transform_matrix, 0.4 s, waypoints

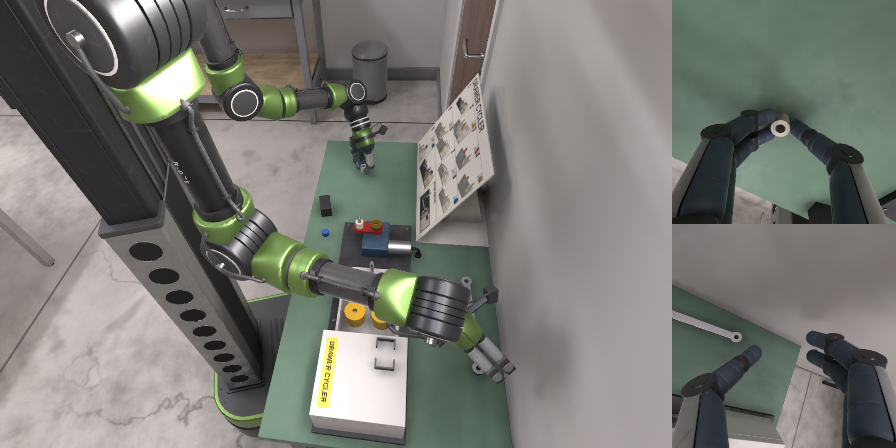R 482 -455 196, 54 -32 -78, 12 -88 45, 48, tips 0 -33 145, 12 32 147, -12 32 147. L 424 272 15, 0 0 -100, 25 -97 0, 13, tips 0 14 146, 12 -17 147, -12 -17 146. Base. Camera 224 -687 901, 6 64 -76, 98 -18 -8
right matrix: 0.832 0.120 0.542 0.482 0.338 -0.885 -0.322 -0.455 0.441 0.451 -0.776 0.196; gripper: 0.048; thumb: 0.000 -0.033 0.145; index: 0.012 0.032 0.147; middle: -0.012 0.032 0.147
left matrix: 0.968 0.252 0.000 0.424 0.252 -0.968 0.000 0.272 0.000 0.000 -1.000 0.015; gripper: 0.013; thumb: 0.000 0.014 0.146; index: 0.012 -0.017 0.147; middle: -0.012 -0.017 0.146
base: 0.000 0.000 0.000

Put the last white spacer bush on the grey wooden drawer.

right gripper: 0.049; index: 0.012 0.033 0.147
left matrix: 0.968 0.252 0.000 0.424 0.252 -0.968 0.000 0.272 0.000 0.000 -1.000 0.014; gripper: 0.000; thumb: 0.000 0.007 0.143; index: 0.012 -0.012 0.145; middle: -0.012 -0.013 0.145
